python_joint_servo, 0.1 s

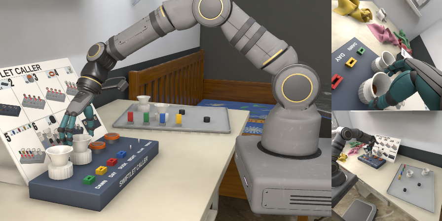R joints 11 42 1 78 43 56 -97, 576 6 108, 0 -1 -100, 47 88 -1, 67, tips 13 -1 105, 20 79 106, 6 79 105. Torso joints 531. Base. Camera 315 853 395, 5 -97 -24, -100 -6 1
arm.servo_j([0.197, 0.733, 0.009, 1.367, 0.752, 0.970, -1.687])
arm.gripper.move(0.067)
arm.move_thumb(0.013, -0.001, 0.105)
arm.move_index(0.020, 0.079, 0.106)
arm.move_middle(0.006, 0.079, 0.105)
torso.move(0.531)
base.move(0.000, 0.000, 0.000)

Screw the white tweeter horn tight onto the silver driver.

arm.servo_j([0.225, 0.983, 0.067, 0.938, 0.588, 1.404, -1.930])
arm.gripper.move(0.060)
arm.move_thumb(0.013, 0.002, 0.105)
arm.move_index(0.020, 0.075, 0.106)
arm.move_middle(0.006, 0.074, 0.105)
